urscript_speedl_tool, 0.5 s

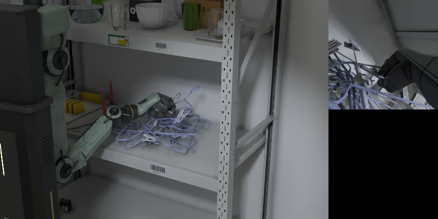R 19 779 2088, 80 54 27, 45 -83 32, 2, tips 19 44 148, 31 64 150, 9 67 150, -14 52 67. Base. Camera 901, 0 35 94, 100 1 0

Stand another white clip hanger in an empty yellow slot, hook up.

speedl(in_tool([0.000, 0.000, 0.000, 0.00, 0.00, 0.00]), a=5)
rq_move(255)
set_thumb([0.000, 0.000, 0.000])
set_index([0.000, 0.000, 0.000])
set_middle([0.000, 0.000, 0.000])
set_ring([0.000, 0.000, 0.000])
set_base([0.000, 0.000, 0.000])
